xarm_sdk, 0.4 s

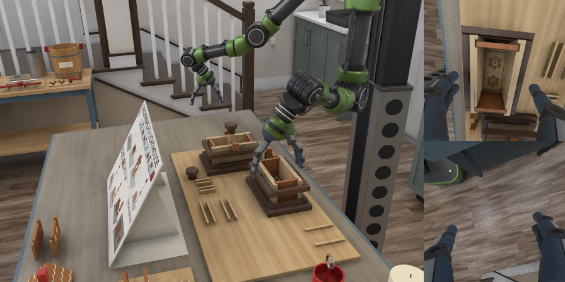R 569 -399 -15, 0 0 -100, 100 0 0, 126, tips 0 -75 146, 12 74 147, -12 74 147. L 369 490 114, 0 0 -100, 98 22 0, 122, tips 0 70 146, 12 -69 147, -12 -69 147. Base. Camera 554 1509 699, 0 -90 -44, -100 2 -4
right.set_servo_cartesian([568.6, -398.7, -15.1, -179.9, 0.1, 90.0])
right.set_gripper_position(850)
right.move_thumb(0.0, -74.8, 145.6)
right.move_index(11.5, 73.6, 146.7)
right.move_middle(-11.5, 73.6, 146.7)
left.set_servo_cartesian([368.6, 490.0, 113.6, -179.9, 0.2, 102.7])
left.set_gripper_position(824)
left.move_thumb(0.0, 70.4, 146.0)
left.move_index(11.5, -69.0, 147.2)
left.move_middle(-11.5, -69.0, 146.6)
base.move(0.0, 0.0, 0.0)

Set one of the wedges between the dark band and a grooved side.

right.set_servo_cartesian([568.5, -398.8, -15.1, -179.9, 0.1, 90.0])
left.set_servo_cartesian([366.8, 465.1, 175.8, -179.3, 0.0, 99.8])
left.set_gripper_position(577)
left.move_thumb(0.0, 51.0, 145.8)
left.move_index(11.5, -49.4, 147.0)
left.move_middle(-11.5, -48.5, 147.1)
base.move(0.0, -0.1, 0.0)
